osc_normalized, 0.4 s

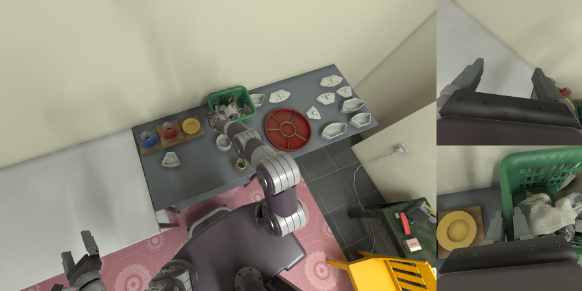R 626 -294 98, 65 -23 -72, -21 -97 12, 20. L 342 447 272, 95 13 -28, 22 -92 33, 94. Base. Camera 154 20 1092, 28 -22 -93, -53 -85 4

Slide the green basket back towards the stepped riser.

[0.012, 0.198, 0.001, 0.000, 0.000, 0.000, 0.61, 0.000, 0.000, 0.000, 0.000, 0.000, 0.000, -1.00, 0.000, 0.000, 0.000]
